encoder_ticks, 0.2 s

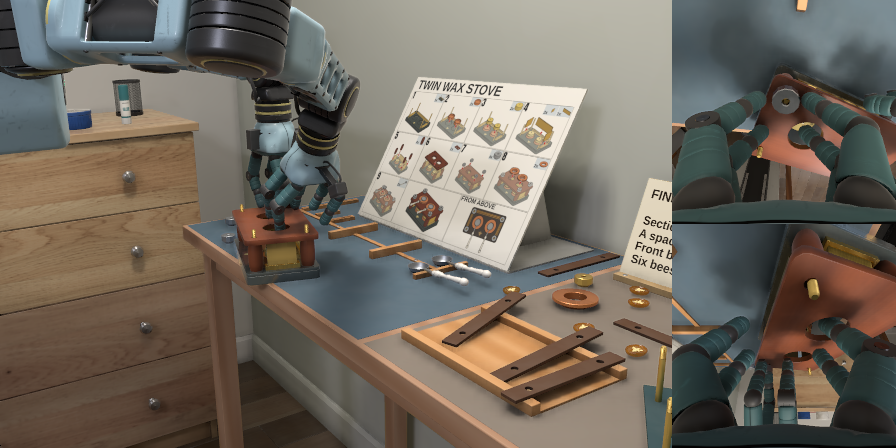R joints 93 65 -111 113 -73 53 38, 426 -169 900, 0 48 -88, -100 0 0, 61, tips 18 -38 131, 19 39 131, -19 37 131, -19 -38 131. L joints 83 1 -93 78 -96 85 -7, 437 -76 903, 0 0 -100, 10 -100 0, 31, tips 18 23 131, 19 -24 131, -19 -23 131, -19 23 131. Torso joints 701. Base. Camera -62 -1103 1179, 49 83 -27, 85 -52 -3
3108,2784,787,3332,1221,2652,2477,61,18,-38,131,19,39,131,-19,37,131,-19,-38,131,2992,2064,984,2940,954,3015,1968,31,18,23,131,19,-24,131,-19,-23,131,-19,23,131,701,0,0,2048

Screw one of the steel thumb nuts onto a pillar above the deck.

3108,2785,787,3332,1221,2652,2477,60,18,-38,131,19,39,131,-19,38,132,-19,-38,131,2984,2037,995,2901,947,3023,2323,30,18,23,131,19,-24,131,-19,-24,131,-19,22,131,701,0,0,2048
